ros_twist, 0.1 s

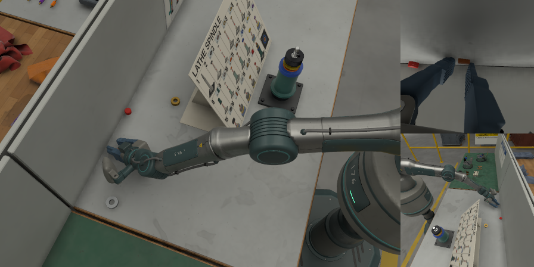R 893 -159 21, 67 -46 -58, 64 75 15, 26. Base. Camera 591 341 1116, 1 -46 -89, -100 -2 1

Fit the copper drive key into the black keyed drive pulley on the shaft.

twist: {linear: {x: 0.000, y: 0.000, z: 0.000}, angular: {x: 0.00, y: 0.00, z: 0.00}}
gripper: {position: 0.023}
cmd_vel: {linear: {x: 0.000, y: 0.000}, angular: {z: 0.00}}
